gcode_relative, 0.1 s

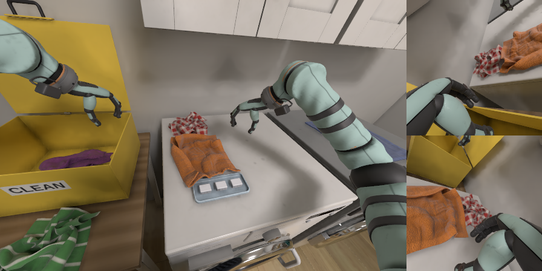R 573 -266 217, -1 0 -100, 80 60 -1, 48, tips 12 9 104, 18 70 105, 3 70 105. L 638 145 245, -1 1 -100, -72 70 1, 44, tips 13 -11 105, 18 -67 106, 3 -68 105. Base. Head -15 22. Camera 243 -25 475, 74 -24 -63, -25 -97 8

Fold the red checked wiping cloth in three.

T1 G91 G1 X12.4 Y2.7 Z-2.6 A0.0 B0.0 C1.0 S42.9
T1 M100 (thumb) 0.1 1.7 0.0
T1 M100 (index) 0.0 -1.6 0.0
T1 M100 (middle) 0.0 -1.5 0.0
T2 G91 G1 X4.8 Y-14.8 Z-3.0 A-0.1 B0.3 C-0.9 S41.6
T2 M100 (thumb) 0.0 -2.3 -0.5
T2 M100 (index) 0.1 1.7 -0.5
T2 M100 (middle) -0.1 1.0 -0.4
